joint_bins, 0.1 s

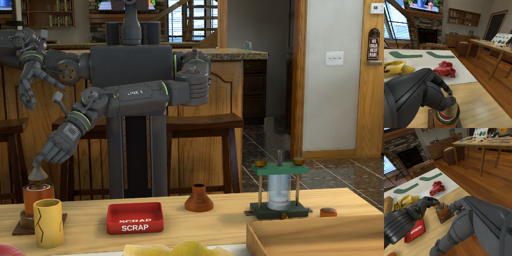R joints -8 103 26 142 77 -57 132, 432 -213 290, 34 70 -62, 72 -62 -31, 81, tips 13 -10 103, 18 89 104, 3 90 105, -11 90 102, -24 88 86. L joints 84 -1 -92 68 42 -43 113, 625 -204 158, 10 -71 -70, -99 -14 -1, 1, tips 13 -30 104, 13 -49 105, 6 -38 52, -8 -36 47, -18 -35 42. Torso joints 592. Base. Camera 1762 73 447, -98 7 -19, 8 100 -1

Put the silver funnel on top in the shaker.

128 128 128 128 128 128 128 255 128 128 128 128 128 128 128 128 128 128 128 128 128 128 128 128 128 128 128 128 128 128 0 128 128 128 128 128 128 128 128 128 128 128 128 128 128 128 128 128 128 128
